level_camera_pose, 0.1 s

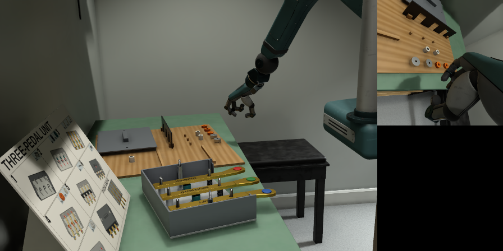R 173 385 1470, 13 98 16, -81 1 59, 21, tips 17 22 106, 17 72 107, 6 43 74. Base. Camera 1261, -1 27 96, 100 4 0
R543596617513598516419501559021t500500500i500500500m500500500 B500500500

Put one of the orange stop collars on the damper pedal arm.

R539598623513598516419501559021
